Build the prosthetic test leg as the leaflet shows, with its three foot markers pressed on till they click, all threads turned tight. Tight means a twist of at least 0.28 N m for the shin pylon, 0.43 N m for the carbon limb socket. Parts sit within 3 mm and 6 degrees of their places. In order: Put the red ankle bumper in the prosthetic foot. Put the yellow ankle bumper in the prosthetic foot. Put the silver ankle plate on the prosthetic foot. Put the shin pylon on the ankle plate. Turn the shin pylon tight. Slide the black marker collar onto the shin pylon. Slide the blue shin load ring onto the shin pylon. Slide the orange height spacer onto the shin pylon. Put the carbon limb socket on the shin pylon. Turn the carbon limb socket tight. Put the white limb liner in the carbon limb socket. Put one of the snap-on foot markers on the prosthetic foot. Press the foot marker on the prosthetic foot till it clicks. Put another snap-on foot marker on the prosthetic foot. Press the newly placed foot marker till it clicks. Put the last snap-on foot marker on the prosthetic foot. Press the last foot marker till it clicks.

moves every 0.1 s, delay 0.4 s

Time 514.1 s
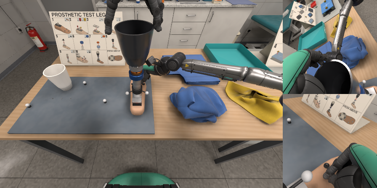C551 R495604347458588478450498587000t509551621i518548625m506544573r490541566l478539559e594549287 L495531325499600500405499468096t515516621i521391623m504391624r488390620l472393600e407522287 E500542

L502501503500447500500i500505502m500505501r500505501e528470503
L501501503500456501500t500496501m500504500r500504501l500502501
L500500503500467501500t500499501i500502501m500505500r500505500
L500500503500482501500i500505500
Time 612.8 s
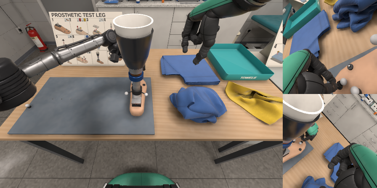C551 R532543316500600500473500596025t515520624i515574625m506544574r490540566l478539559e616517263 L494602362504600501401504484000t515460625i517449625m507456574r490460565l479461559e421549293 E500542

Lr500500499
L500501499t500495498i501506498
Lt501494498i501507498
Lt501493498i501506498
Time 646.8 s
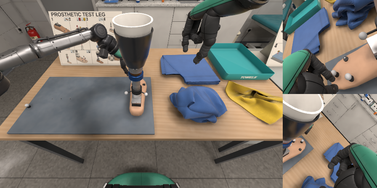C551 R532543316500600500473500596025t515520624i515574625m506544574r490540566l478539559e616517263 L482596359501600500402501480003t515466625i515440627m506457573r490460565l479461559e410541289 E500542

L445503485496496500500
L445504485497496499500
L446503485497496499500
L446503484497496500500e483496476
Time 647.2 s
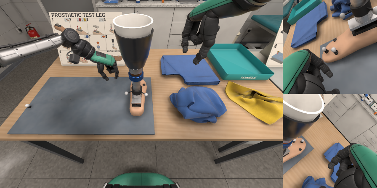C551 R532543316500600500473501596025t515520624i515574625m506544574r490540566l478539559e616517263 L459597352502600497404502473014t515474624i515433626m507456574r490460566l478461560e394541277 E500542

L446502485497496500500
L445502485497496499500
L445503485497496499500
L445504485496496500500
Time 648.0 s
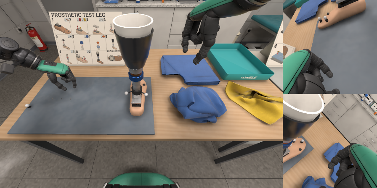C551 R532543316500600500473500596025t515520624i515574625m506544574r490540566l478539559e616517263 L412600338506599489408502462014t515474624i515433626m507456574r490460566l478461560e379541255 E500542

L447503485497496499500
L451502487498496500500
L462502490498497501500
L474501493498498501500
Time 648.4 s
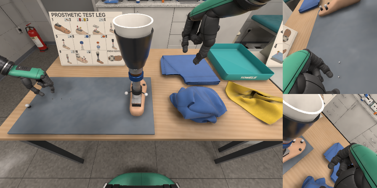C551 R532543316500600500473500596025t515520624i515574625m506544574r490540566l478539559e616517263 L388601331508599485410500456014t515474624i515433626m507456574r490460566l478461560e377541251 E500542

L487500496
hold
hold
hold
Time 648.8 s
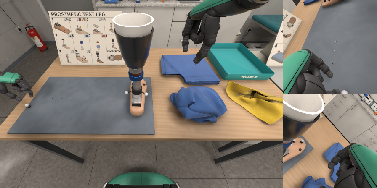C551 R532543316500600500473500596025t515520624i515574625m506544574r490540566l478539559e616517263 L368602325510598483413500451014t515474624i515433626m507456574r490460566l478461560e378541252 E500542

L502507498
L503514496
L503517495
L503518496
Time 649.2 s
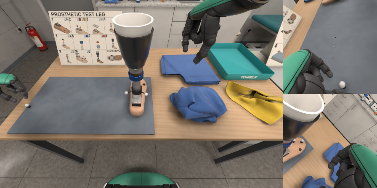C551 R532543316500600500473500596025t515520624i515574625m506544574r490540566l478539559e616517263 L365602324510598482413499450014t515474624i515433626m507456574r490460566l478461560e378541254 E500542

L502516497
L502513497
L501507498
hold
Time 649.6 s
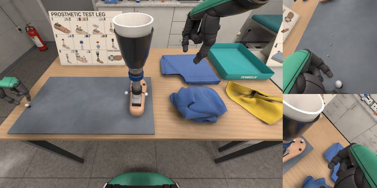C551 R532543316500600500473500596025t515520624i515574625m506544574r490540566l478539559e616517263 L366607323510598481413499450014t515474624i515433626m507456574r490460566l478461560e378543252 E500542

L500500500
Lt500494500i500506500
hold
Lt500494500i501507500
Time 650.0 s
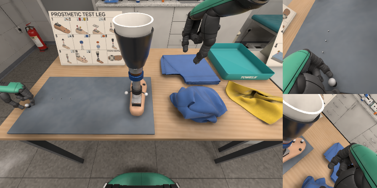C551 R532543316500600500473500596025t515520624i515574625m506544574r490540566l478539559e616517263 L366612321510598481413499450014t515474624i515433626m507456574r490460566l478461560e378544252 E500542

Lt500495500i501507500
Lt500495500i501506500
Lt500499499i500503499
Lt501495498i501507497m500500499r500500499l501500499
Lt501492497i501509496m500500497r500500497l501500497
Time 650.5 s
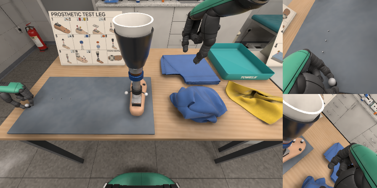C551 R532543316500600500473500596025t515520624i515574625m506544574r490540566l478539559e616517263 L366612322509598482413499450005t515468625i515439626m507457574r490460566l478461560e378544252 E500542

Li501507498
Lt501491498i501507498m500500497r500500497l501500497
Lm500500497r500500497
Lt500493498m500500497l500500498
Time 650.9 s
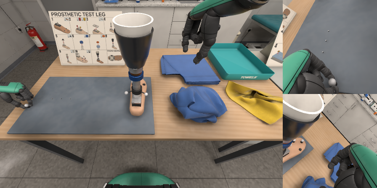C551 R532543316500600500473500596025t515520624i515574625m506544574r490540566l478539559e616517263 L366612322509598482413499450003t515467624i516442626m506456574r490460566l479461560e378544252 E500542

Lm500500497r500500497l500500498
L500497500
L501493500t501493498m500500497r500499497l500499498
L502486500
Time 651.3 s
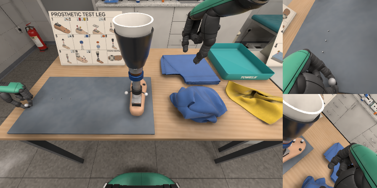C551 R532543316500600500473500596025t515520624i515574625m506544574r490540566l478539559e616517263 L366612322509598482413499450001t515466624i516442626m507456570r490460562l479461556e378544252 E500542

L503480500
L513478503500501500500m500499498r499499499l500499499
L530480506500504499500
L544482509500505499500e498491494
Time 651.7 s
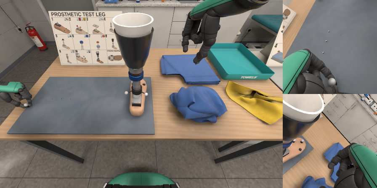C551 R532543316500600500473500596025t515520624i515574625m506544574r490540566l478539559e616517263 L367611321509598481413499450001t515466624i516442626m507456567r490460559l479460554e377544252 E500542

L551483511500505500500
L553482511500506500500
L553483511500506499500
L552482511500506499500
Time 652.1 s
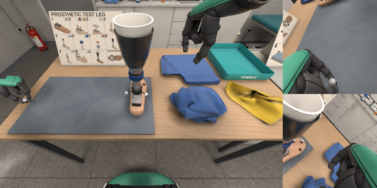C551 R532543316500600500473500596025t515520624i515574625m506544574r490540566l478539559e616517263 L373603323509598481412499452002t515466624i516442626m507455564r490458557l478459552e376541249 E500542

L552482511500506500500
L553483511500506500500e507496517
L554485511500506499500e509496520
L554487511500506499500e511498523
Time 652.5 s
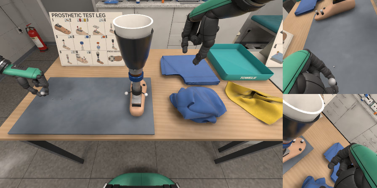C551 R532544316500600500473500596025t515520624i515574625m506544574r490540566l478539559e616518263 L395596328507598481408499460002t515466624i516442626m507455564r490458557l478459552e376540250 E500542

L554491511500506499500e514499526
L554494512500506500500
L555495512500505500500
L555499511500505500500
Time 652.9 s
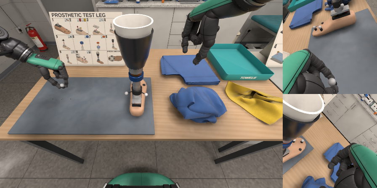C551 R532543316500600500473500596025t515520624i515574625m506544574r490540566l478539559e616517263 L418589333505598480405499469002t515466624i516442626m507455564r490458557l478459552e379538257 E500542

L555503511500506499500
L555506511501506499500e528501529
L554507511501506500500
L554507511501506500500
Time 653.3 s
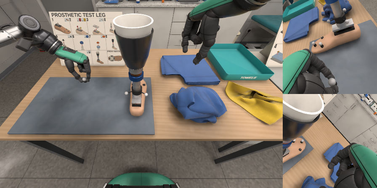C551 R532543316500600500473500596025t515520624i515574625m506544574r490540566l478539559e616517263 L441586338504598479403499477002t515466624i516442626m507455564r490458557l478459552e386538269 E500542

L554509511500505499500
L554509511500505499500e542504524
L554509511501506500500e546502522
L551510511502506500500e548504519
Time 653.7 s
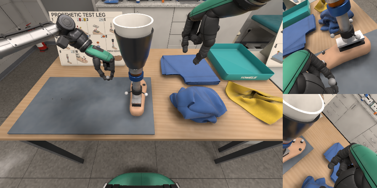C551 R532543316500600500473500596025t515520624i515574625m506544574r490540566l478539559e616517263 L465588344502598479401499486002t515466624i516442626m507455564r490458557l478459552e399539281 E500542

L546515509501505500500e547507514
L533519507
L515522503501501500500
L503517501
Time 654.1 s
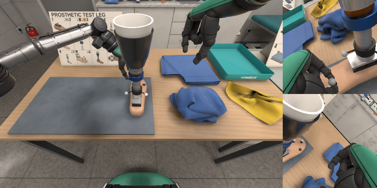C551 R532543316500600500473500596025t515520624i515574625m506544574r490540566l478539559e616517263 L488592349500598478400499495002t515466624i516442626m507455564r490458557l478459552e418541292 E500542

hold
L500501500
L500500500
hold
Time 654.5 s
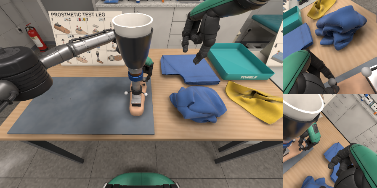C551 R532543316500600500473500596025t515520624i515574625m506544574r490540566l478539559e616517263 L502600351499598479400499500002t515466624i516442626m507455564r490458557l478459552e433545296 E500542

L499500501
L499501502500500499500
L499502502
L499502503500501499500
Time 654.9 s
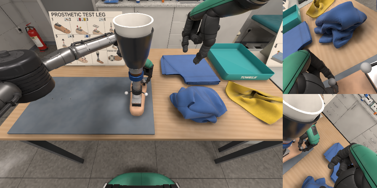C551 R532543316500600500473500596025t515520624i515574625m506544574r490540566l478539559e616517263 L503602352499598479400499500002t515466624i516442626m507455564r490458557l478459552e433546296 E500542

hold
L500501501
hold
hold
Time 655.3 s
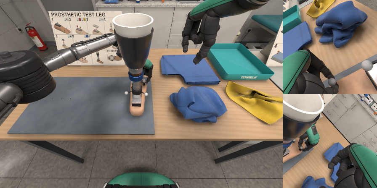C551 R532543316500600500473500596025t515520624i515574625m506544574r490540566l478539559e616517263 L502602352500598479400500500002t515466624i516442626m507455564r490458557l478459552e434546296 E500542

hold
hold
hold
L500501499
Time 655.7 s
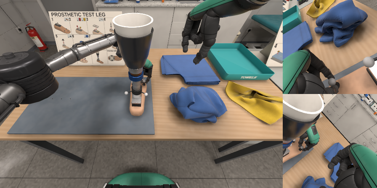C551 R532543316500600500473500596025t515520624i515574625m506544574r490540566l478539559e616517263 L502603353500598479400500501002t515466624i516442626m507455564r490458557l478459552e435547296 E500542

L500502499
L500502500
L500502500
L500502500
L500503500
hold
L500501500
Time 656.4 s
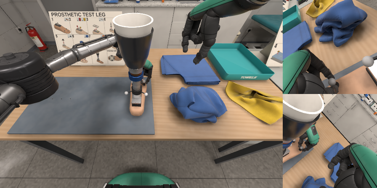C551 R532543316500600500473500596025t515520624i515574625m506544574r490540566l478539559e616517263 L502603353500598479400500501002t515466624i516442626m507455564r490458557l478459552e435547296 E500542

hold
hold
Lt500496499i500504499
Lt500501500i500501500
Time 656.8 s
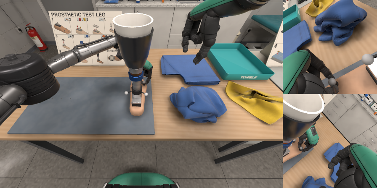C551 R532543316500600500473500596025t515520624i515574625m506544574r490540566l478539559e616517263 L502604353500598479400500501002t515466624i516442626m507455564r490458557l478459552e435548296 E500542

Li500499500
Lt500502500i500498500
Lt500502500i500497500
Lt500503500
Lt500504500i499494500m500500502r500501502l500501502
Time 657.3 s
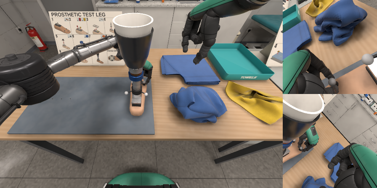C551 R532543316500600500473500596025t515520624i515574625m506544574r490540566l478539559e616517263 L502605353500598479400500501003t515467624i516442626m507455564r490458557l478459552e435548296 E500542

Lm500501507r500501504l500501504
Ll500501503
Lm500500502
L500496500m499500502r500500502l501500502
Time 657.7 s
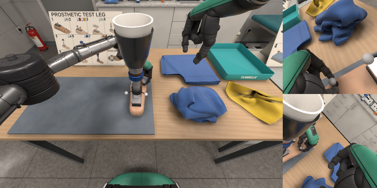C551 R532543316500600500473500596025t515520624i515574625m506544574r490540566l478539559e616517263 L502605353500598479400500501007t515469624i516439626m507455564r490458557l478459552e435548296 E500542

L500490500
L500486500r500500502
L500486499m500500502r500500502l500500502
L499489500m500500502r500500502
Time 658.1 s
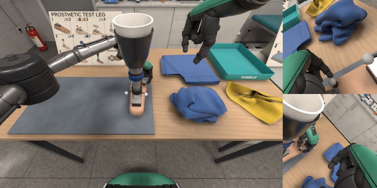C551 R532543316500600500473500596025t515520624i515574625m506544574r490540566l478539559e616517263 L502605353500598479400500501012t515472624i515434626m507456570r490459561l478460555e435548296 E500542

L499494500499501500500m500500502r500500502
Lm500500502l501501501
L501500500500500500500
Lt500496500i501507500
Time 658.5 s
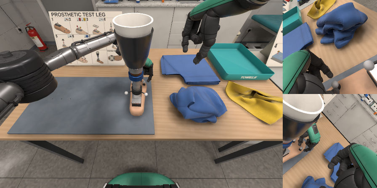C551 R532543316500600500473500596025t515520624i515574625m506544574r490540566l478539559e616517263 L502600353500598479400500501012t515472624i515434626m506456572r490459564l478460558e434546296 E500542

Lr500500501
Lt500496500i501507499
Lt500496500i501507499
Lt500496500
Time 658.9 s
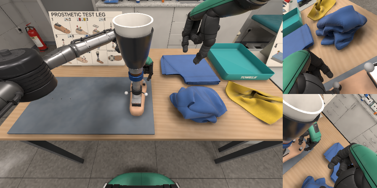C551 R532543316500600500473500596025t515520624i515574625m506544574r490540566l478539559e616517263 L502598353500598479400500501012t515472624i515434626m506457574r490459565l479461559e435545297 E500542

Lt500496500i500504500
Lt500496500i500504500
Lt500496500
Lt499496500i500503500
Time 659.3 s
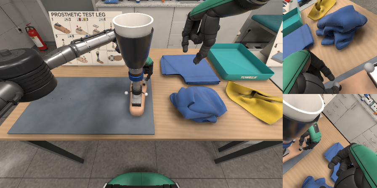C551 R532543316500600500473500596025t515520624i515574625m506544574r490540566l478539559e616517263 L502599353500598479400500501003t515468624i516443625m506456574r490460566l479461560e435545297 E500542

Lt499496500
L499501499t500495500
L499504498t501496499i501505499
L499506498t501490496i502511496m500500498r500500498l500500498
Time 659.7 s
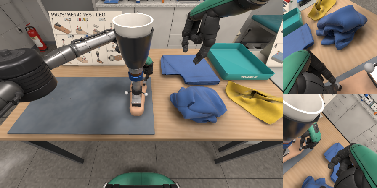C551 R532543316500600500473500596025t515520624i515574625m506544574r490540566l478539559e616517263 L502599353500598479400500501000t515463624i517448625m506456574r490459566l479461560e435545297 E500542

L500506499t501495498i501506498m500500497r500500497
L500507499t501489496i502511496m500500497r500500497l501500497
L499510499t501492498i502509497m500500497r500500497
L499510500i501509497m500500497l500499498
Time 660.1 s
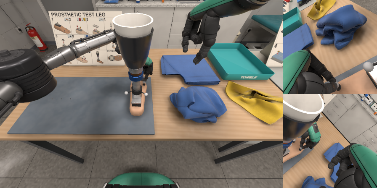C551 R532543316500600500473500596025t515520624i515574625m506544574r490540566l478539559e616517263 L502599353500598479400500501000t515460625i517448626m506456574r490459566l479461560e434546296 E500542

Lr500499498
L499509500i500507497
hold
Lt500495499i500502500m500500501r500500501l501500501
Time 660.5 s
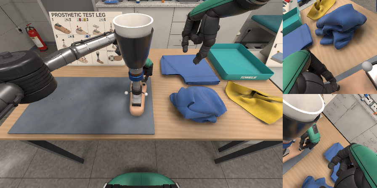C551 R532543316500600500473500596025t515520624i515574625m506544574r490540566l478539559e616517263 L502600353501598479400501501000t515460624i518449626m506456571r490460563l479461557e434547297 E500542

L499504499t500495499i500501500m500500503r500501502l501500502
L499494499t500496499i500501500r500501503e497492500
L493482499500498501500t501499500i500498501m500500502r500500502l500500502
L482472498502493501500t501512501i499486502m500500502r500500502
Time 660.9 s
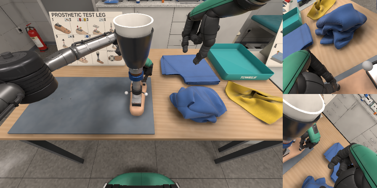C551 R532543316500600500473500596025t515520624i515574625m506544574r490540566l478539559e616517263 L502600353501598479400501501000t515461625i517451625m506456569r490459561l478460555e435547297 E500542

L470471496503488501500t501523500i499475501m500500502r500500502l500500502
L460474496504485501500t500528499i499472500m500500502
L457478494504483502500i499479497r500500501l500501501e447484478
L457480491504482502500e450483474
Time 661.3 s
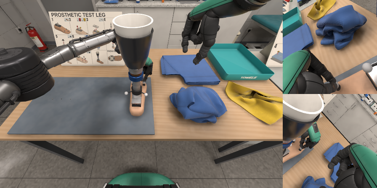C551 R532543316500600500473500596025t515520624i515574625m506544574r490540566l478539559e616517262 L501597352500598479400500500000t515460625i517448626m506456572r490460564l479460557e432544296 E500542

L459481486504482502500e452485469
L460483480504483502500e456487466
L462486474504483502500
L464486470504483502500
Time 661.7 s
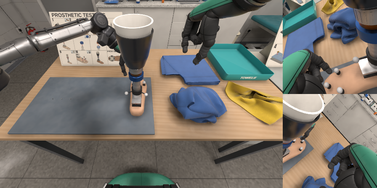C551 R532543316500600500473500596025t515520624i515574625m506544574r490540566l478539559e616517263 L486586351501599485402498479033t515487625i515421626m506457574r490460566l479460559e411537290 E500542

L466487468504483502500
L468489468503484502500
L473491473503486502500
L480494480502490502500
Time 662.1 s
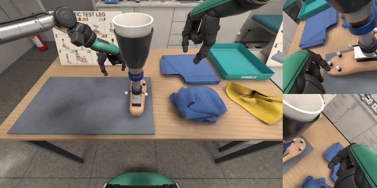C551 R532543316500600500473500596025t515520624i515574625m506544574r490540566l478539559e616517263 L468579343502600493412498453039t515491624i515416625m506457574r490460566l478461560e391531274 E500542

L488496489500494502500
L495499496
hold
L500500500500500500500
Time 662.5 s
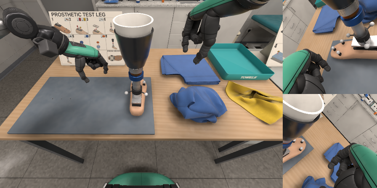C551 R532543316500600500473500596025t515520624i515574625m506544574r490540566l478539559e616517263 L455574330501600500425500433039t515491624i515416625m506457574r490460566l478461560e378531255 E500542

hold
hold
hold
hold
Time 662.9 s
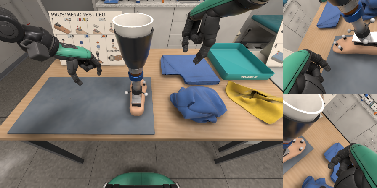C551 R532543316500600500473500596025t515520624i515574625m506544574r490540566l478539559e616517263 L452573327499600500429499429039t515491624i515416625m506457574r490460566l478461560e376531250 E500542

hold
hold
hold
hold
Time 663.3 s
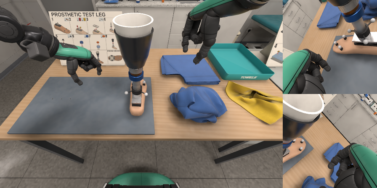C551 R532543316500600500473500596025t515520624i515574625m506544574r490540566l478539559e616517263 L452573327499600500429500429039t515491624i515416625m506457574r490460566l478461560e376531250 E500542

hold
hold
hold
hold
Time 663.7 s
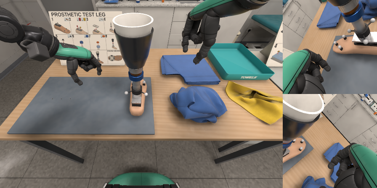C551 R532543316500600500473500596025t515520624i515574625m506544574r490540566l478539559e616517263 L452573327499600500429500429039t515491624i515416625m506457574r490460566l478461560e376531250 E500542

hold
hold
hold
hold
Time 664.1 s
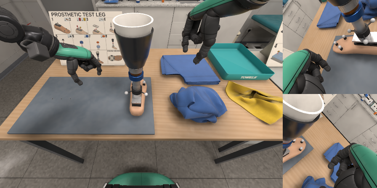C551 R532543316500600500473500596025t515520624i515574625m506544574r490540566l478539559e616517263 L452573327499600500429500429039t515491624i515416625m506457574r490460566l478461560e376531250 E500542

done
